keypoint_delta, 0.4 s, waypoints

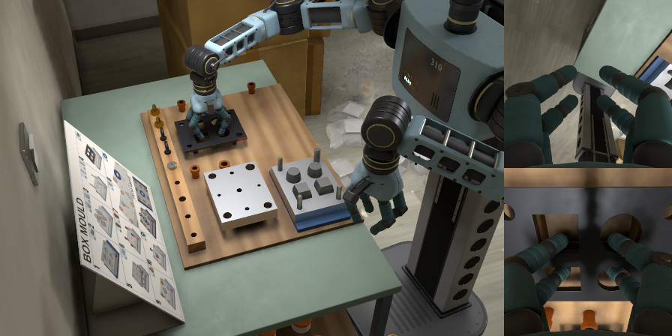R -152 993 1226, 0 100 0, 95 0 31, 40, tips 18 -28 131, 19 28 131, -19 28 131, -19 -28 131. L 193 791 707, 1 100 0, -71 0 70, 22, tips 19 19 131, 19 -19 131, -19 -19 131, -19 18 131. Base. Camera 1037, -2 68 73, 100 4 0

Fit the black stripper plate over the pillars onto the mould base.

R500499501529500508471500490t500517500i500482500m500483500r500516500 L500500500497500502503500496t500500500i500500500m500500500r500500500 B500500500
